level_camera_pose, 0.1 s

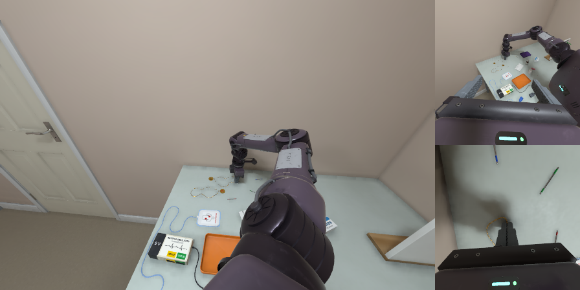R 114 638 617, 0 100 0, 10 0 -99, 1. L -341 129 109, 60 49 63, 73 -1 -69, 110. Base. Camera 654, 0 53 85, 100 0 0
R528660404500600500510500401001 L415532277560549563573499431110 B500500500

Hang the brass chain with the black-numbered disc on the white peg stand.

R528655404500600504511504401000
